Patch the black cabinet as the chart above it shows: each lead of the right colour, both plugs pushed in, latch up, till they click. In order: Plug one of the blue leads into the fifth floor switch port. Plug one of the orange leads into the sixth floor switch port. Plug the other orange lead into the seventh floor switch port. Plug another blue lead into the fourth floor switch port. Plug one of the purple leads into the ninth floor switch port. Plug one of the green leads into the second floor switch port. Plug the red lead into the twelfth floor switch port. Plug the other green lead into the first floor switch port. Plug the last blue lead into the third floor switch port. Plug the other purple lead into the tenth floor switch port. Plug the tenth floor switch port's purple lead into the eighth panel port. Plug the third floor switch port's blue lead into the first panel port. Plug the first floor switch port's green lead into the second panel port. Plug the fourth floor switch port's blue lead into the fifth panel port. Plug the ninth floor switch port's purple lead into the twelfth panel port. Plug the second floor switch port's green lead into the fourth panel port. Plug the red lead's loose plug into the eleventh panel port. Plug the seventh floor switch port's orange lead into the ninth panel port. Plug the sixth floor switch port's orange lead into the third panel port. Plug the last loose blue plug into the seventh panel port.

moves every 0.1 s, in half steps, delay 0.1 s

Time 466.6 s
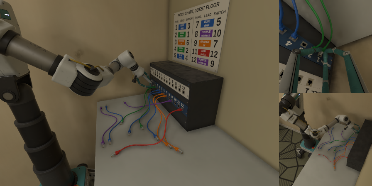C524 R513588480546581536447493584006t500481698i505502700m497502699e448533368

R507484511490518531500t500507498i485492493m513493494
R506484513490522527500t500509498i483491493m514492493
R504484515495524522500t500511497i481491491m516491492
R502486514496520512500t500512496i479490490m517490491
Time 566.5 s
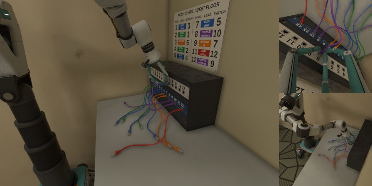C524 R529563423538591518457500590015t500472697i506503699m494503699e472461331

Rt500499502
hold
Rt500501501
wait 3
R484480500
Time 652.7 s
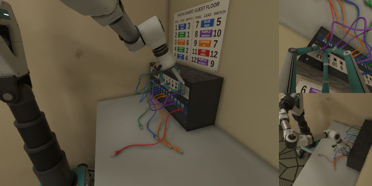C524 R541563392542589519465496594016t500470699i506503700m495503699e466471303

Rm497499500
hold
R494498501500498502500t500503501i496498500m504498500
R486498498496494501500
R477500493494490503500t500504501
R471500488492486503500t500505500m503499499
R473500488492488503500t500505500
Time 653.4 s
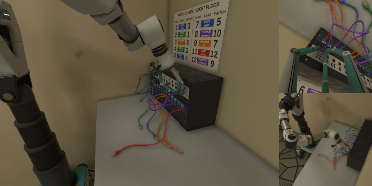C524 R539563392540590518462498592012t500474700i506502701m495502700e466470303

Rt500506500
Rt500505500
Rt500505500
Rt500505500
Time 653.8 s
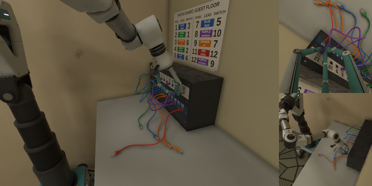C524 R537563390538591517458500591006t500482700i506502701m495502700e465470301

R498498500t500505500
Rt500501500i494498499m505498500
Rt500509497i487494494m512494495
R498498500t500524490i468483482m530483483
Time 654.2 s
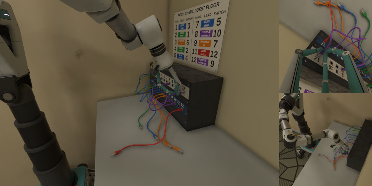C524 R537563390538591517458500591004t500485700i505501701m496501701e465470301

Rt500538482i453474468m546475468
Rt500541480i450473464m549473464
R498498502t500540480
R499498504
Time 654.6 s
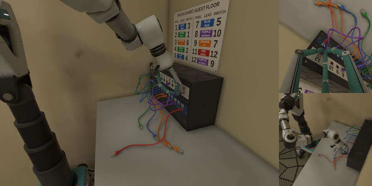C524 R537563390538591517458500591000t500487699i504500699m498500699e465470301

R501498504
R505496507
R509496507
R513496508
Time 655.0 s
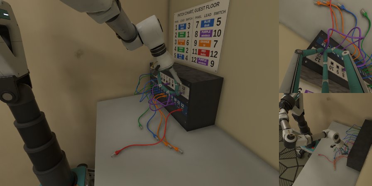C524 R537563390538591517458500591000t500487699i504500699m498501699e466470302

R515496508
R517494508
R519494511
R519494509
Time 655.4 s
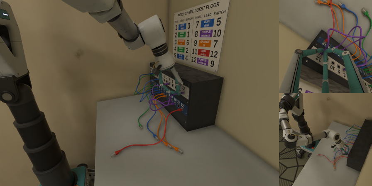C524 R539563390538591517458500591000t500487699i504500699m498501699e466470303

R521494509
R521492509
R521492509
R517494508
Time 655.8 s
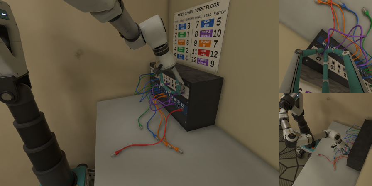C524 R539563390537591517458500591000t500487698i504500699m498501699e467470304

R509494505
R503496504
R500496502
R496496501
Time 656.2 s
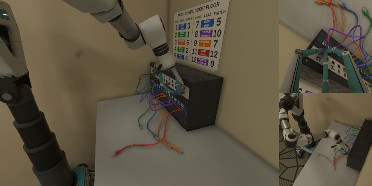C524 R539563390538591517458500591000t500487698i504500699m498501699e466470304

R494496501
hold
hold
hold
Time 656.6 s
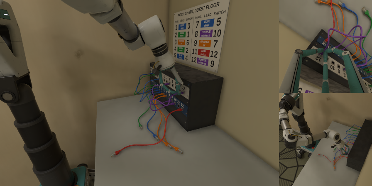C524 R539563390538591517458500591000t500487698i504500699m498501699e466470303

hold
Rt500487499i501503500m496502500
Rt500489498
Rt500489498
R496498499t500489501
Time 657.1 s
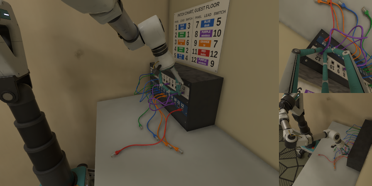C524 R539563391538591517458500591011t500477697i505502699m494502699e466470302

Rt500494502i500501500
R496498501t500498503
hold
Rt500501501
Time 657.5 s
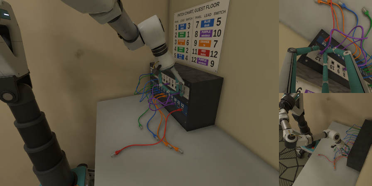C524 R538563390538591517458500591016t500470699i506503700m494503699e466470302

Rt500501500
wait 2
R484480500
R470462498
R452450494500510500500
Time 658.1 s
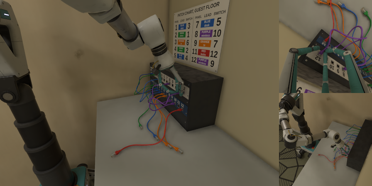C524 R537562390538591517458500591016t500471699i506503700m494503699e466470302

R442454492500520502500e487476476
R442472494499532504500e495484491
R446490495499538506500e500490500
R452502496499544508500
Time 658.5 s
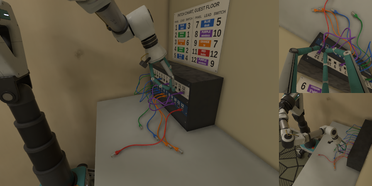C524 R529556388539591513469500595016t500471699i506503700m494503699e464466298

R452508496499546508500
R452510496501546506500
R452512496501546506500
R452514494501546506500
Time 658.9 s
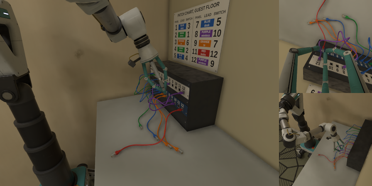C524 R521557387537593503495499600016t500471699i506503700m494503699e465466301

R454516494501546506500
R454518494503546506500e505508511
R454520494503546506500e505510511
R455524492503546506500e505508511
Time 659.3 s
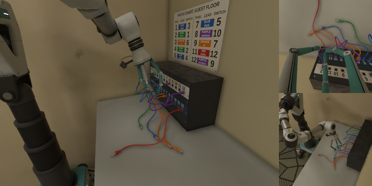C524 R512561385533594494526497597016t500471699i506503700m494503699e466469304

R457526492503546506500e505514511
R457532492503546504500
R455542492503546504500
R453552492505546505500
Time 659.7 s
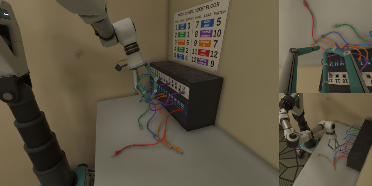C524 R506566383528595488548497587016t500471699i506503700m494503699e467470305

R453562492505546505500
R455570490505544505500
R455578490506544503500
R457580490506546503500e497550504
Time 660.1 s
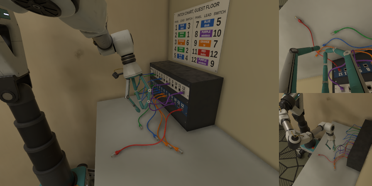C524 R497579380521597484572496569016t500471699i506503700m494503699e467479307

R457578490506544503500e496548501
R463566493504538503500e496542501
R471550494504528501500e494534497
R480530495502518500500
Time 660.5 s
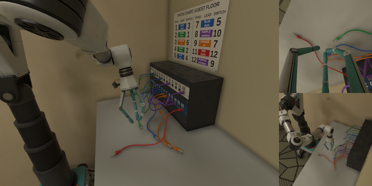C524 R491590379516597482585496552016t500471699i506503700m494503699e467485307

hold
hold
R498498502
hold
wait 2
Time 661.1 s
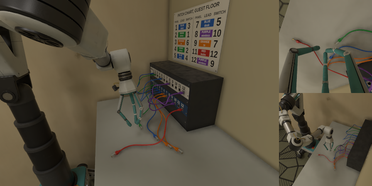C524 R489593378514597482588495547016t500471699i506503700m494503699e467488307

R501520508
R504542517502498500500
R510560532
R516558545
R519542555502500498500
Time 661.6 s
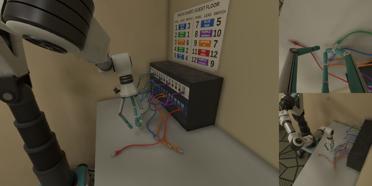C524 R490599380514597483588496547016t500471699i506503700m494503699e467491310

R520522561e511516554
R520508559e511506552
R517502553
R511500536
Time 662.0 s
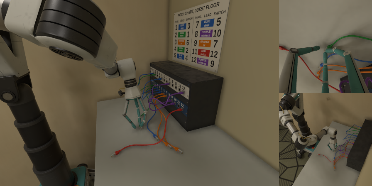C524 R494605390515598484588495547016t500471699i506503700m494503699e469495320

hold
hold
hold
R498504500
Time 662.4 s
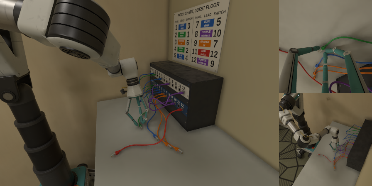C524 R496605394515598484588495547016t500471699i506503700m494503699e470496324

R498512500
R498518500500502500500
R498516502
R500510502
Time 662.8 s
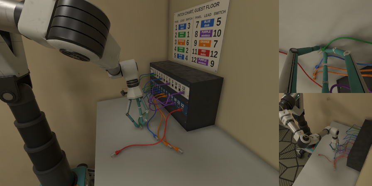C524 R496608394514598484588495547016t500471699i506503700m494503699e469497325

hold
hold
hold
Rt500505500i496498500m504498500
hold
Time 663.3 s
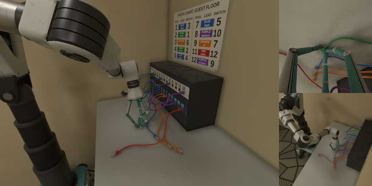C524 R496608394514598484588495547014t500472699i505503700m494503700e469498325

hold
Rt500504500
Rt500505500
Rt500501500
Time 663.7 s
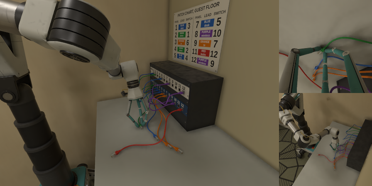C524 R496608394514598484588495547010t500477699i504502700m494502700e469498325

Rt500504499i490495496m510496496
Rt500510497i483491492m517492492
Rt500514496i480489490m521490490
hold
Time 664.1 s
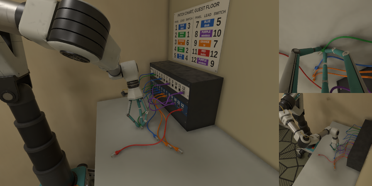C524 R496608394514598484588495547007t500478699i504501700m496500699e469498325

R496500499500500500500i480490491
hold
R498498500t500512496
R498492500
R496476501m520490491
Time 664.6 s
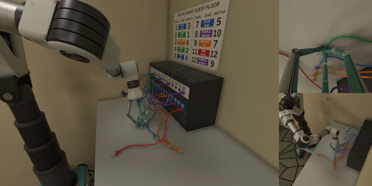C524 R496608394514598484588495547006t500479698i504501700m496501699e469498325

R495456505500498500500t500509497i483491492m517492492
R486446514498490498500t500507499i485492494m515493494
R474452529495476495500
R460464541489464492500t500508498e510478534
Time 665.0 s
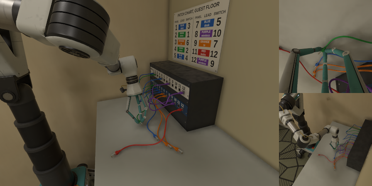C524 R494601396516597484586494551007t500478699i504501700m496500700e470494324

R455470551487458492500i485493493e510482546
R455470555487456490500e510480548
R455468555489454491500e508482545
R458458555491454489500e508474545
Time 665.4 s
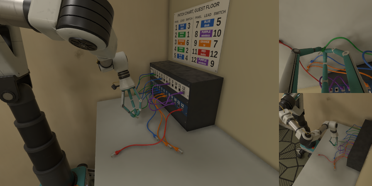C524 R488596404526595483570494572007t500479699i504501700m496500700e472491333

R460450555491454489500
R462442556491456489500
R464438556491456489500
R468438558494456487500
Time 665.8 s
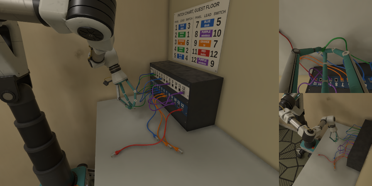C524 R483588413535593486550494586007t500479699i504501700m496500700e473487339

R472440559494456487500
R478444558496456485500
R482448558496456485500
R488450557498454486500e500458528
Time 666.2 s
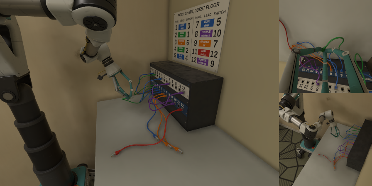C524 R479578423545589493526494596007t500479699i504501700m496500700e473481346

R492452558498454486500e499460522
R499454556500454486500e500462514
R505456553502456486500
R516458548502456486500
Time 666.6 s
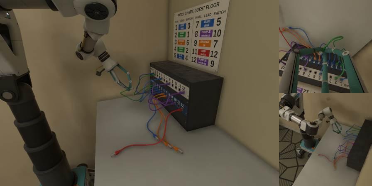C524 R479569435553584508495494600007t500479699i504501700m496500700e473473351

R524454546502456486500
R535456543504454486500
R545460542506454487500
R561468540506454489500e500476456
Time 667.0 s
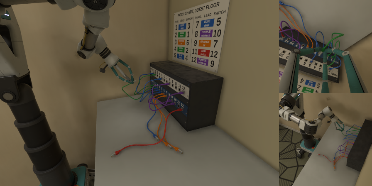C524 R485562443555580524469493595007t500479699i504501700m496500700e473468347

R582478539505458491500e500480458
R596490535503462494500
R605500532503466496500
R601510527500472498500
